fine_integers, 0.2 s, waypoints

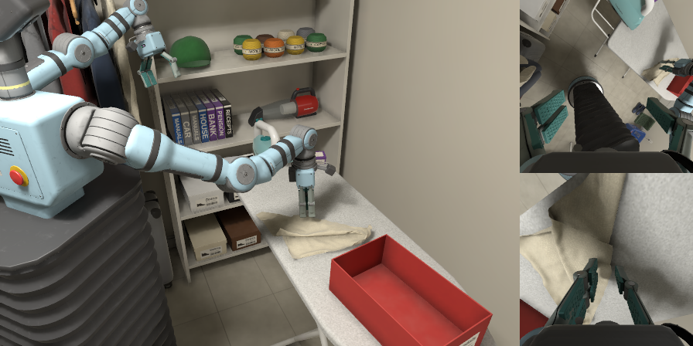R 440 -498 926, -2 -9 -100, 95 31 -4, 29. L 520 17 1236, -8 -34 -94, -12 -93 35, 120. Camera -481 -766 1624, 78 36 -52, 40 -92 -3
44017,-49805,92554,18163,25106,-1280,2897,52002,1697,123559,27776,-1899,-826,12000

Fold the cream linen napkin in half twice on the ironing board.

44745,-51153,92022,19382,23808,-1928,2904,52002,1714,123540,27771,-1902,-842,12000
